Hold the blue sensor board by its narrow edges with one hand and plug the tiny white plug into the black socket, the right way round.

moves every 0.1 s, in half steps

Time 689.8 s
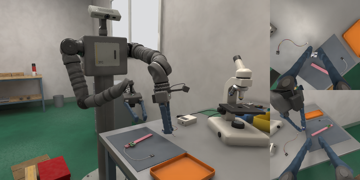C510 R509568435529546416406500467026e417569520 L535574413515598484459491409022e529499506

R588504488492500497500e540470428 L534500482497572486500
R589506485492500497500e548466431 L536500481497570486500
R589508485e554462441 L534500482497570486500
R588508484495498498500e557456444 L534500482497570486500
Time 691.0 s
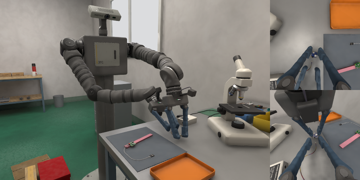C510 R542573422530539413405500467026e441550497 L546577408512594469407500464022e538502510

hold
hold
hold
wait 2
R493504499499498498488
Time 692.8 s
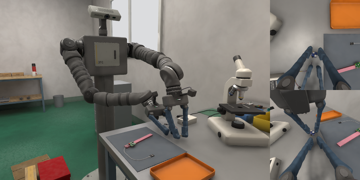C510 R538578421534538414407500464013e435553497 L546577408512595470407500464022e537502510

hold
hold
hold
hold
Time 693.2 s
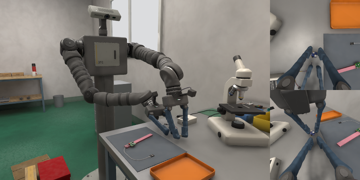C510 R538578421534538414407500464013e435553497 L546577408512595469407500465022e537502510

hold
hold
hold
hold
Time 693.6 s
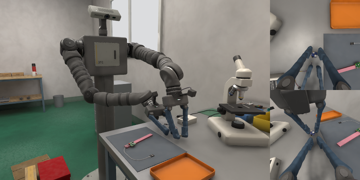C510 R538578421534538414407500464013e435553497 L546577408512595470407500464022e537502510

hold
hold
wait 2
R500512500
R500508500
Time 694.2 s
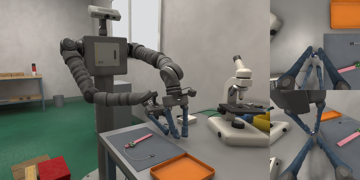C510 R538578421534538414407500464013e435553497 L546577408512595470407500464022e537502510

R500502500
R503492501
R507486501
R516486502
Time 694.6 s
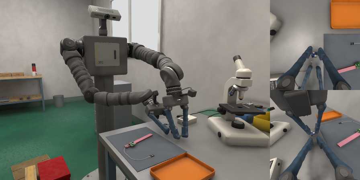C510 R539576421533539414407500464014e436553497 L546577408512595470407500464022e537502510

R522492500
R519502494
R513508490
R509508490
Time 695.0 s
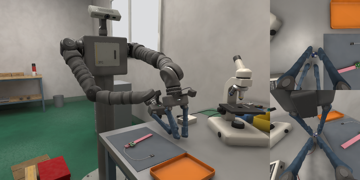C510 R542576420533539414407500464014e439551497 L546577408512595470407500464022e537502510

R505508491
hold
R500502496
Re497498493
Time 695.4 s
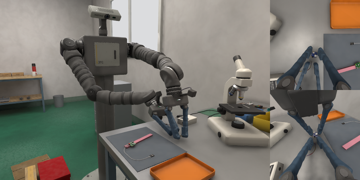C510 R543577419533539414407500464014e440550497 L546577408512595470407500464022e537502510

hold
hold
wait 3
R503502501
R503504501
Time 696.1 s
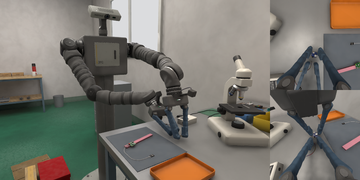C510 R543577419533539414407500464014e440550496 L546577408512595470407500464022e537502510

R503504501
hold
R500504500
R500504500500500500486
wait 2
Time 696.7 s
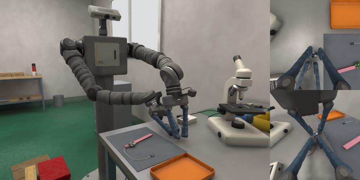C510 R543578419533538414407500464014e440550496 L546577408512595470407500464022e537502510

hold
R500502500
hold
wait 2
L500502504502498504500
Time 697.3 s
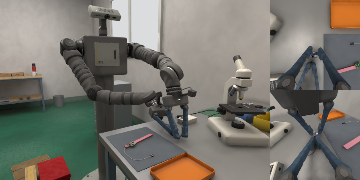C510 R543578419533538414407500464000e441549496 L546577408512595470407500464022e537502510

L499506509505496507500
L499510513508494510500
L496512517508494510500
L495508515
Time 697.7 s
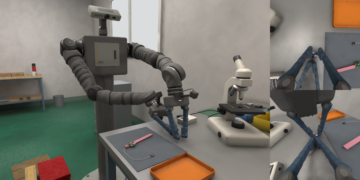C510 R543578419533538414407500464000e441549496 L546578410508596473408497462022e535502509

L496506512
hold
hold
hold
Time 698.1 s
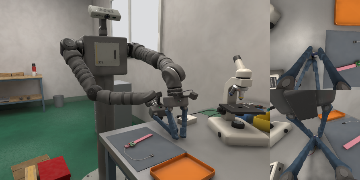C510 R543578419533538414407500464000e441549496 L545579411507596474408496461022e537502510

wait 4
L501500502501500502500
hold
L500502504503498501500
L500502504503498501500
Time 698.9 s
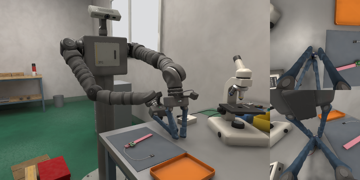C510 R543578419533538414407500464000e441549496 L545579411507597475408496461022e537502510

L498502505
hold
L500502504
L500502504
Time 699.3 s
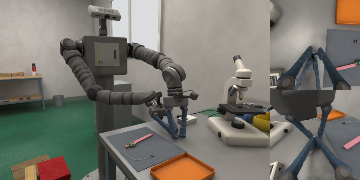C510 R543578419533538414407500464000e441549496 L545580412506597476408496460022e537502510

hold
L499502503
L499502503
hold
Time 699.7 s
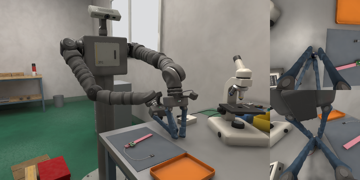C510 R543578419533538414407500464000e440549496 L545579412506597475408496460022e538502511

hold
hold
L500502500
hold
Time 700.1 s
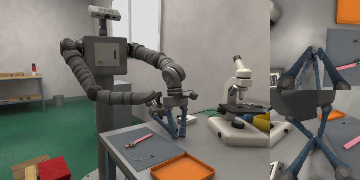C510 R543578420533538414407500464000e440550496 L545580413506597476408496460022e538502511

L501502497
hold
hold
hold
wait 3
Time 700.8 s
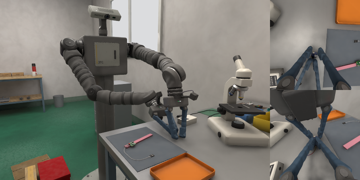C510 R543578420533539414407500464000e440549496 L545580412506597476408496460022e537502510

hold
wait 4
L498500501
L499500503
L499502503
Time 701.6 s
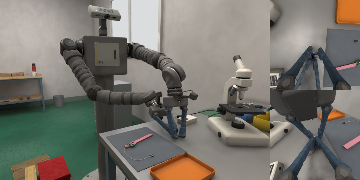C510 R543578420533539414407500464000e440549496 L545580412506597476408496460022e538502510

L499502503
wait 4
L499504503
hold
hold
hold
L498504505
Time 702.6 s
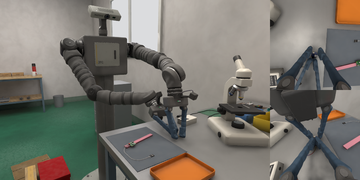C510 R543578420533539414407500464000e440550496 L545580412506597475408496460022e538502511

L497504508
L496506510
L495504509
L496506510
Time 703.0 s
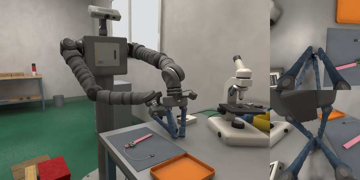C510 R543578420533539414407500464000e440550496 L545580413507597475408496460022e540503512

hold
L496506510
hold
L494506511
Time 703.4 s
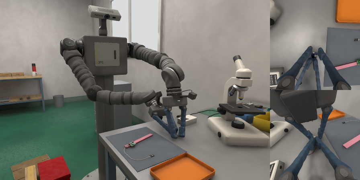C510 R543578420533539414407500464000e440550497 L545580414507596475408496460022e542503513

hold
hold
L493508509
L494508511
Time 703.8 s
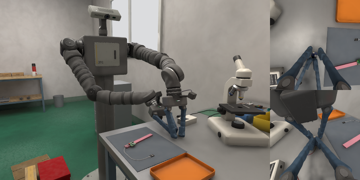C510 R543578421533539414407500464000e440550497 L545580414507596474408496460022e542503513

hold
hold
L494508511
hold
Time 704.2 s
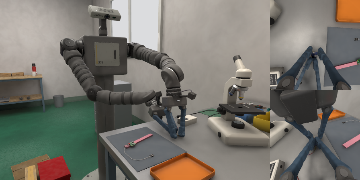C510 R543578421533539414407500464000e440550497 L544580414507596474408496461022e543503513

hold
hold
L495506504
L498504496
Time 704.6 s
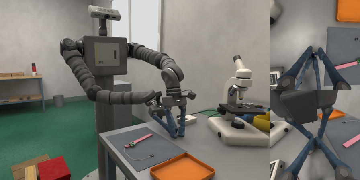C510 R543578421533539414407500464000e440550497 L544580414507597475408496460022e543503513

L502502488
L506498483
L508496482
L507496484
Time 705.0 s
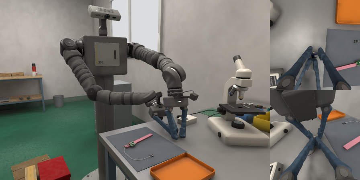C510 R543578419533538414407500464000e441549496 L545580412506597476408496460022e537502510

L504498494
L498500501
hold
L500500500
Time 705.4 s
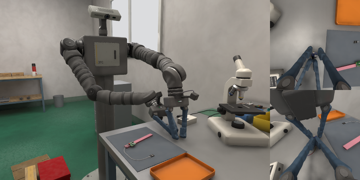C510 R543578419533538414407500464000e441549496 L545580412506597476408496460022e536502510

hold
hold
hold
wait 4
L499502503
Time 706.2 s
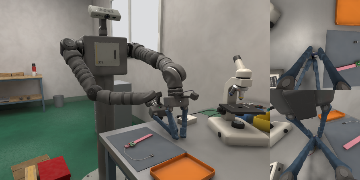C510 R543578419533538414407500464000e441549496 L545579411506597476408496460022e535502509

hold
L499504503
L497502503
hold
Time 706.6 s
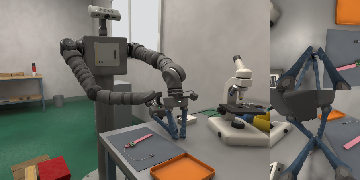C510 R543578419533538414407500464000e441549496 L545580412506597476408496460022e536502510

L500500504
hold
hold
hold
hold
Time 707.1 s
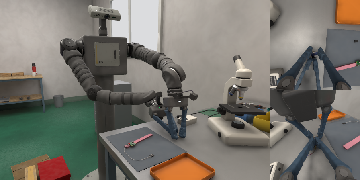C510 R543578419533538414407500464000e440549496 L545580412506597476408496460022e538502510

L499502503
L497502508
L495504513
L492506516
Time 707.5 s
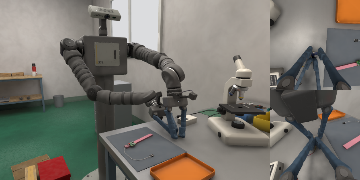C510 R543578420533539414407500464000e440550496 L545580413507597475408496460022e540502512

L492506516
L491508515
hold
hold
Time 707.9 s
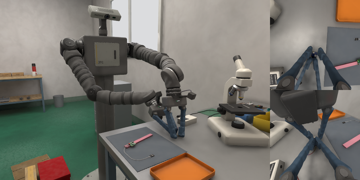C510 R543578421533539414407500464000e440550497 L544580414507596474408496461022e543503513

hold
L493506509
L492506512
hold
hold
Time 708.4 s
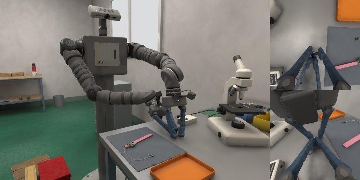C510 R543578421533539414407500464000e440550497 L544580414507596474408496461022e543503514

L491508510
hold
hold
L490508513
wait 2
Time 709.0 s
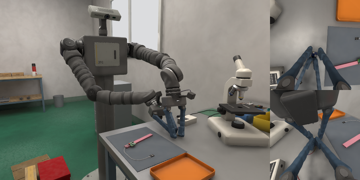C510 R543578421533539414407500464000e440550497 L544580415508596474408497461022e544503514

L491508510
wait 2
L496504502501500502500
L494506502503500503500
hold
L496504500
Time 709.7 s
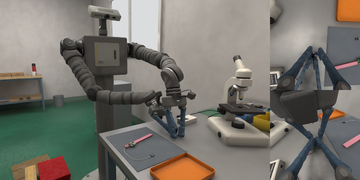C510 R543578421533539414407500464000e440550497 L544580415507596474408496461022e543503513

L496504500
L497504497
hold
hold
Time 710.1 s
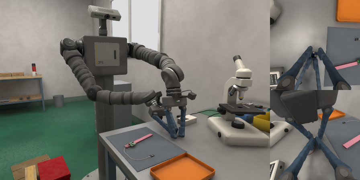C510 R543578420533539414407500464000e440550496 L544580414507597475408496461022e542503513

hold
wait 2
L498502501
L497502499
hold
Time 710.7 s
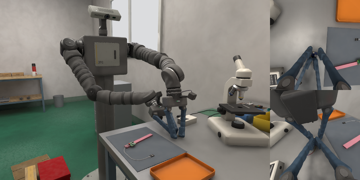C510 R543578420533539414407500464000e440550496 L545580414507597475408496461022e541503512

L497502499
hold
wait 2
L499502498
L500500496
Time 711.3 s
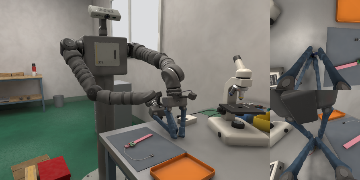C510 R543578420533539414407500464000e440550496 L545580414507597475408496461022e541503512

L500500494
L501500493
hold
R500502500
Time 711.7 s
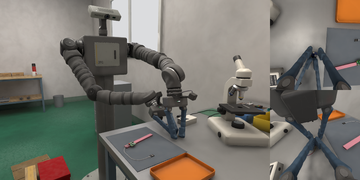C510 R543578419533538414407500464000e441549496 L544580413506597476408496461022e539502511

hold
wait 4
R500502500502500499512
hold
hold
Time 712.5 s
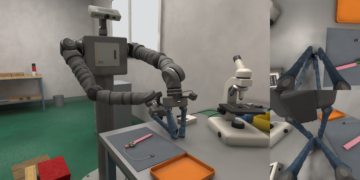C510 R543578419533539414407500464000e440549496 L545580413506597476408496460022e539502511

R499502503500500500500
hold
R497504499
R497502499
R496500502 L500500500497498497500
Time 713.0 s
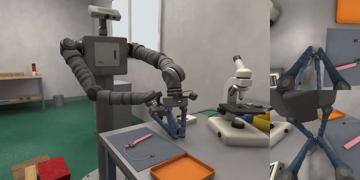C510 R543578420534538414407500464018e440550496 L545580413506597475408496461022e539502511

R495496504 L500500500493498494500
R493490509 L501500502490498491500
R494486511 L501498502487498490500
R496486510 L499498503488500492500
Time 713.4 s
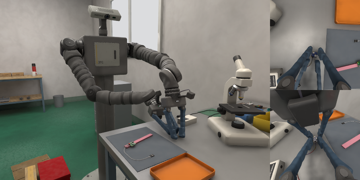C510 R542577421533539414407500464018e439551497 L545580413510595472408498460022e544503514

R497488510 L499498503491500493500
R499492507 L501500502491500495500
R500494504
hold
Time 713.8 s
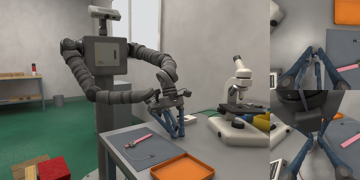C510 R542575422533539414407500464018e439551497 L545579413514593466409499460022e548504517

R501498502 L500502500499500498511
hold
hold
R500500500
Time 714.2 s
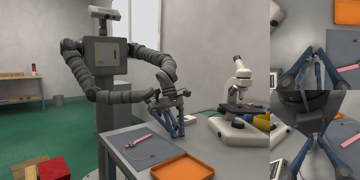C510 R542575422533539414407500464018e439551497 L545579413515593465409500459022e548504517

hold
hold
R493492505 L502490499
R480478515 L502470499
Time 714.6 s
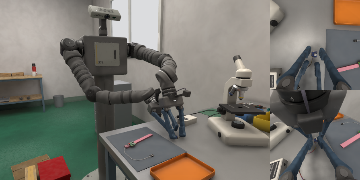C510 R542574423533539414407500464018e438551497 L545579413515593465409500459033e548504517

R460462525503498501500 L506442504
R434450529508494503500e433532488 L513418510
R420450526511490506500e418532479 L519410516
R414458518514486507500 L522414517
